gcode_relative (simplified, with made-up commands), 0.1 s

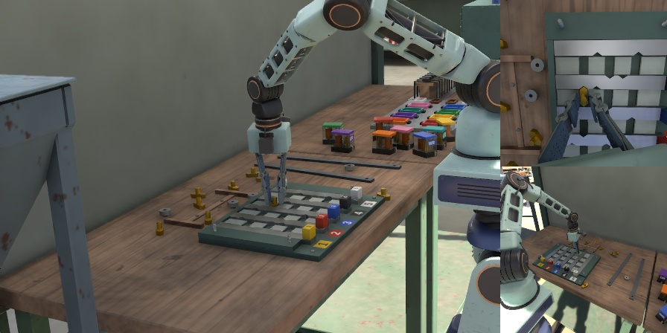R 534 53 929, 2 -9 -100, -96 -26 0, 22. Base. Camera -335 1634 1539, 49 -83 -28, -87 -49 -6

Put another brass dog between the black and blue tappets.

G91 G1 X3.2 Y-1.8 Z9.0
